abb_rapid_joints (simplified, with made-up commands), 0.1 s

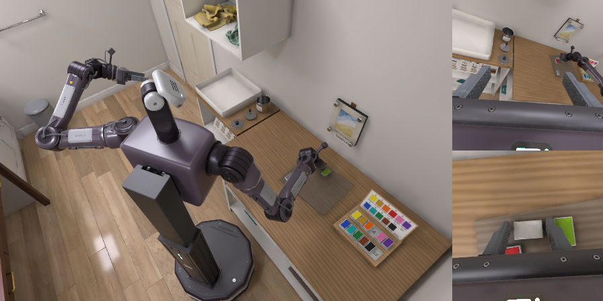R joints 1 30 3 81 -16 -51 -129, 548 -470 32, 49 -29 -82, -51 -86 0, 54. L joints 87 121 -57 121 -53 54 -78, 371 368 542, 57 -66 -48, -56 -75 36, 110. Torso joints 809. Base. Camera -377 -484 1260, 53 34 -78, 41 -90 -11
T_ROB_R: MoveAbsJ [0.9,29.8,2.6,80.6,-16.4,-51.0,-128.8], v10, fine, tool0;
T_ROB_R: g_MoveTo 54.0;
T_ROB_L: MoveAbsJ [87.5,121.4,-56.5,120.8,-53.5,54.3,-77.7], v10, fine, tool0;
T_ROB_L: g_MoveTo 110.0;
Set_torso [808.8];
Set_base [0.0,0.0,0.0];

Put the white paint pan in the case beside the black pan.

T_ROB_R: MoveAbsJ [0.9,29.9,2.1,80.1,-16.0,-50.4,-128.8], v40, fine, tool0;
T_ROB_R: g_MoveTo 40.0;
Set_base [0.0,0.1,0.0];
